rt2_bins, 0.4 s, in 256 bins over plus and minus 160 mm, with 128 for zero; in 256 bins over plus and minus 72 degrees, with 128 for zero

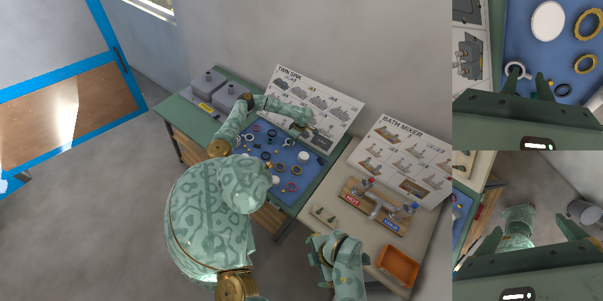R 366 -189 292, 0 0 -100, 0 -100 0, 110. L 527 434 80, -2 0 -100, -77 -63 1, 35. Base. Camera 92 -250 1067, 4 56 -83, 99 -12 -3

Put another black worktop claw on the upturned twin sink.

0 128 128 128 128 128 128 0 197 78 127 127 128 94 174 128 128 128
